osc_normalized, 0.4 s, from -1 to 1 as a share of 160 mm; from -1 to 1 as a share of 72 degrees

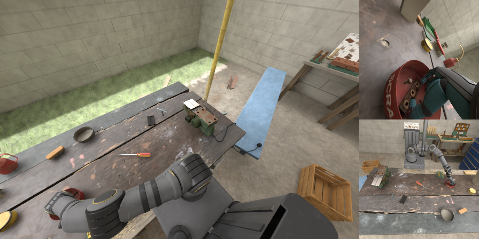R 381 522 821, 11 -8 -99, 60 80 0, 29, tips 14 11 91, 13 68 92, 5 37 56. Base. Head -38 52. Camera -1 114 1559, 49 -39 -78, -62 -78 0

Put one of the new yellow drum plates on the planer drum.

[0.002, 0.001, 0.004, 0.000, 0.000, 0.000, 0.29, 0.000, 0.000, 0.000, 0.000, 0.000, 0.000, 0.000, 0.007, 0.020, 0.000, 0.000, 0.000, 0.000, 0.000]
